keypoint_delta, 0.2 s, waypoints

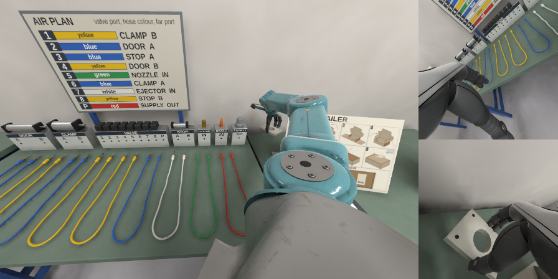R 369 428 709, 5 100 -7, 81 0 59, 68, tips 15 6 125, 21 89 126, 4 90 125. L -390 225 -131, -10 99 2, 38 6 -92, 96, tips 15 13 122, 21 -104 125, 4 -106 125. Base. Head -60 36. Camera 1319, 0 58 81, 100 0 0

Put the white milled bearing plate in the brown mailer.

R486455491513500507487500493t503541492i499472497m500485498 L500500500t500500501i500498499m500500500 B500500500
